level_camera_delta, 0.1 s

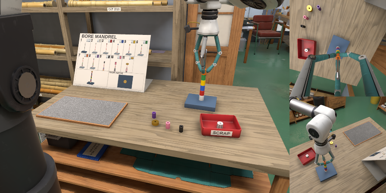R 243 288 838, 0 100 0, 48 0 88, 14, tips 0 -12 199, 12 7 199, -12 7 199. Camera 1210, -1 43 90, 100 2 0

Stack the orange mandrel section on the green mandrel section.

R500500499500502500502t500500500i501501500m500501500
